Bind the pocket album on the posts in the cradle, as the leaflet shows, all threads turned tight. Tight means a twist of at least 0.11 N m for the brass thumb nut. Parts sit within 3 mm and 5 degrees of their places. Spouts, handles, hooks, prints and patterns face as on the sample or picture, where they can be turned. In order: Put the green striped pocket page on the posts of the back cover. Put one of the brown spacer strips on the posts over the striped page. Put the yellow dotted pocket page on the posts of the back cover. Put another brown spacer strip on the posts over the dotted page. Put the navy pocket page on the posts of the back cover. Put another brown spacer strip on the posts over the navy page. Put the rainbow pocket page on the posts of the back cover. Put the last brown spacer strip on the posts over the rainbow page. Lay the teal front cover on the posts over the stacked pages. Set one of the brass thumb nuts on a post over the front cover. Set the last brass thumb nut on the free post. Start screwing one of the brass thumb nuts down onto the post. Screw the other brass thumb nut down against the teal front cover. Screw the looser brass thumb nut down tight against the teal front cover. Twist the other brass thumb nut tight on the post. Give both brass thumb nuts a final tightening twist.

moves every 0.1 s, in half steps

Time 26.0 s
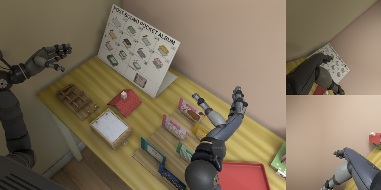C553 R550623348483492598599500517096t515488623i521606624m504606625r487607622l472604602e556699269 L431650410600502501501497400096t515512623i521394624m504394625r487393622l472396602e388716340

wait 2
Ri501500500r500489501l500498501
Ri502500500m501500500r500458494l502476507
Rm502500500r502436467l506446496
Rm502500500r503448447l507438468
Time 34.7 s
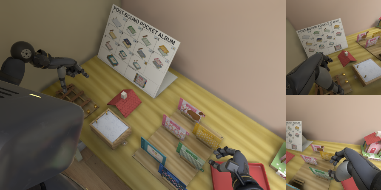C553 R561683327453576545570500572019t515530624i524564625m506564625r490540566l478539559e571637207 L437679405530591472432500427065t515509624i515401626m506456574r490460566l479461559e371670339

R493506505489500487500 L499532498
R487528505483500483500 L499550498
R481548505480500480500 L497560499
R483544506482498481500 L497564499
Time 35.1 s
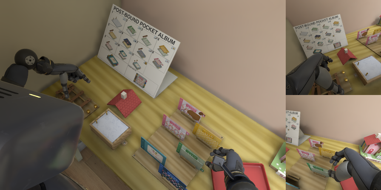C553 R559689328463586536570500572019t515530624i524564625m506564625r490540566l478539559e570645212 L436689405530591472432500427065t515509624i515401626m506456574r490460566l479461559e371673335

R489532504486498486500 L499564496
R494518502493500492500 L499564496e513518476
R498506501497500497500 L497562499
L499552498
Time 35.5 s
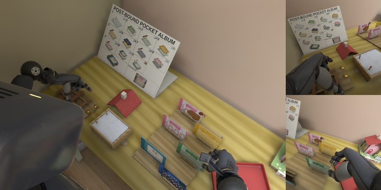C553 R557693328469590530569500572019t515530624i524564625m506564625r490540566l478539559e568650216 L436703404530591472432500427065t515509624i515401626m506456574r490460566l479461559e373676330

L499538498
L499520498
hold
hold
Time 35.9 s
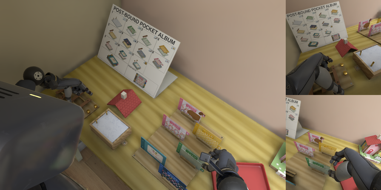C553 R557693328469591529569500572019t515530624i524564625m506564625r490540566l478539559e568650216 L436708404530591472432500427065t515509624i515401626m506456574r490460566l479461559e374677329

R497508503 L500500500500502500500
R494516506
R493524511
R492528513
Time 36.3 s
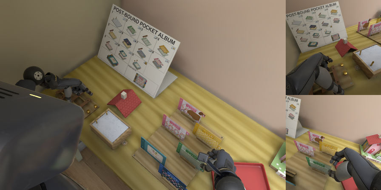C553 R556697329469591529569500572019t515530624i524564625m506564625r490540566l478539559e567653217 L436708404530591472431500427065t515509624i515401626m506456574r490460566l479461559e374677329

R493524511
R494518506499502498500
R495510504
hold
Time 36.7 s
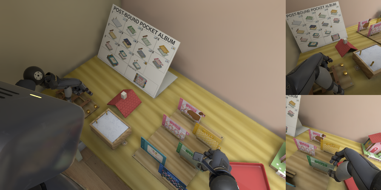C553 R555701331470591529570500572019t515530624i524564625m506564625r490540566l478539559e564657219 L436708404530591472431500427065t515509624i515401626m506456574r490460566l479461559e374677329

hold
Rt500505500i500497500m500497500
Rt500506500i500496500m500496500
Ri500496500m500496500
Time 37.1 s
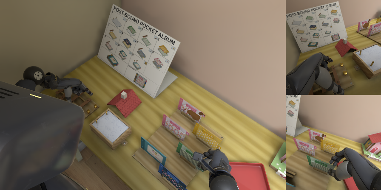C553 R555701331470591529570500572012t515534624i524561625m506561625r490540566l478539559e564658219 L436708404530591472431500427065t515509624i515401626m506456574r490460566l479461559e374677329

Rt500505500i500496500m500496500
Rt500505500i500496500m500496500
Ri500496500m500496500
Rt500505500i500495500m500496500
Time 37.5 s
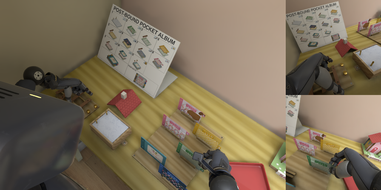C553 R555701331470591529570500572002t515539625i524556625m506556625r490540566l478539559e564658219 L436708404530591472431500427065t515509624i515401626m506456574r490460566l479461559e374677329

Rt500505500i500495500m500496500
Ri500495500m500495500
Rt500502499i499499500m501500500
Rt501508497i499497498m500498498r500500499l501500499
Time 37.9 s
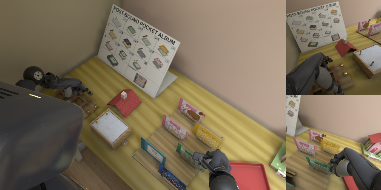C553 R555701331470591529570500572000t515540625i524554626m506554626r490540566l478539559e564657219 L436708404530591472431500427065t515509624i515401626m506456574r490460566l479461559e374677329

Rt502514495i498496498m500496497r500500497l501500497
Rt502516494i498494497m499494496
Rt502514495r500500497
Ri498493497m499493497r500500497l501500498
Rl501501498
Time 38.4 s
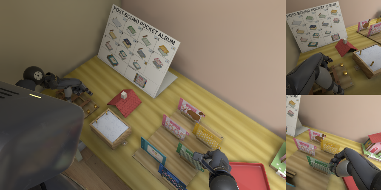C553 R555701331470591529570500572000t515543624i523554625m506554625r490540562l479539556e564657219 L436708404530591472431500427065t515509624i515401626m506456574r490460566l479461559e374677329

Rr500500497l501501498
Rr500500497l500500498
hold
R500498500m500494497r500501497l500500498e506492500
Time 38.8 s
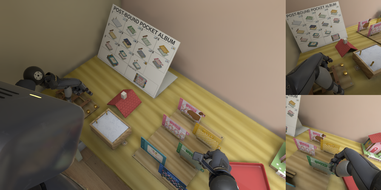C553 R555701331470591529570500572000t515543624i523554625m506554625r490540559l479540554e564658219 L436708404530591472431500427065t515509624i515401626m506456574r490460566l479461559e374677329

R500488500
R501476502
R494456506496500506500t501513495r499501499l500501499
R483438512487502511500
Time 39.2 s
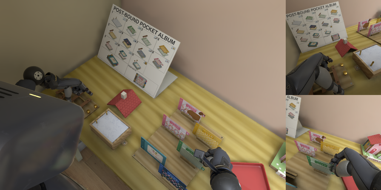C553 R554695332469591528570502572000t515543624i523554625m506554625r490541557l479540552e567655220 L436708404530591472431500427065t515509624i515401626m506456574r490460566l479461559e374677329

R471430521479504514500
R463430526474504518500i499493498r500501499l500501499
R456436531471504521500
R454446532471504521500
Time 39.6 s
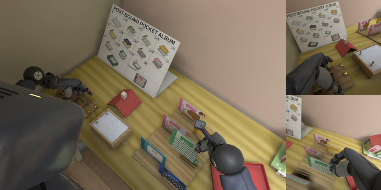C553 R547681336458590513570523567000t515543624i523554625m506554625r490542556l478541551e571658239 L436708404530591472431500427065t515509624i515401626m506456574r490460566l479461559e374677329

R450458533471504521500
R446468534471504521500
R443478536471502521500e498490605
R441486538471502521500e506472593
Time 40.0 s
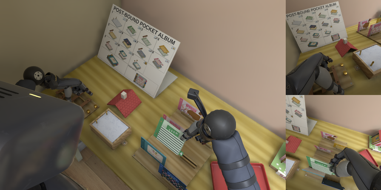C553 R536673342446584498567545559000t515542624i523554626m506554625r490542556l478542551e570659264 L436708404530591472431500427065t515509624i515401626m506456574r490460566l479461559e374677329

R443496537473504520500e503468584
R441504538473504520500e496472576
R439510537473504520500e492472571
R437516538473504520500e488472568
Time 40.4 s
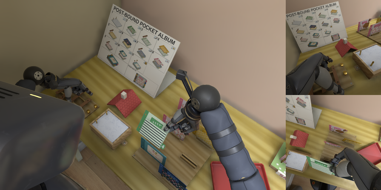C553 R521673351432571481559568544000t515542624i523554626m506554625r490542556l478542551e570653281 L436708404530591472431500427065t515509624i515401626m506456574r490460566l479461559e374677329

R438522539471506521500e483476564
R440526539471506521500e477480561
R441530536473504520500e465494557
R443532536473504520500
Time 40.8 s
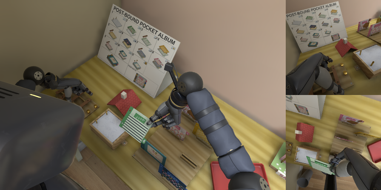C553 R507678359422554470548584525000t515542624i523554626m506554625r490542556l478542551e564649294 L436708404530591472431500427065t515509624i515401626m506456574r490460566l479461559e374677329

R443534536473504520500
R444538533473504518500
R447538530473504518500e452496545
R450538527473506520500e459486545
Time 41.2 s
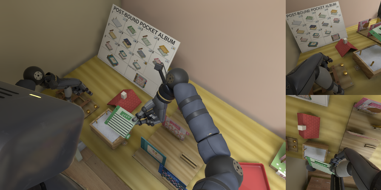C553 R494685366414535463535593505000t515542624i523554626m506554625r490542556l478542551e552651305 L436708404530591472431500427065t515509624i515401626m506456574r490460566l479461559e374677329

R456536526473506520500e454486544
R462534524474506518500e443494542
R469528520479504514500e445498535
R475522513485502512500e454498525
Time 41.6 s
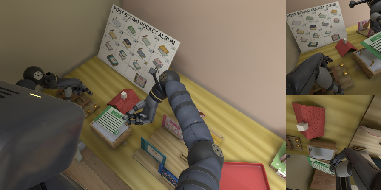C553 R486692371409515461522597486000t515542624i523554626m506554625r490542556l478542551e541649314 L436708404530591472431500427065t515509624i515401626m506456574r490460566l479461559e374677329

R488512507492502507500
hold
hold
hold
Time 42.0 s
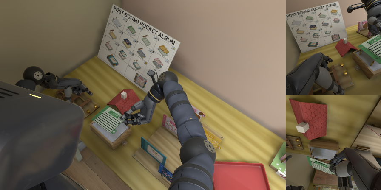C553 R484693372408511462519597482000t515542624i523554626m506554625r490542556l478542551e537649316 L436708404530591472431500427065t515509624i515401626m506456574r490460566l479461559e374677329

R500504500 L500506500t500503499i500494498
R500508500498502501500 L499514503
R499514498496502501500 L499522503501498502500i500494498
R501516497496504501500 L501526502
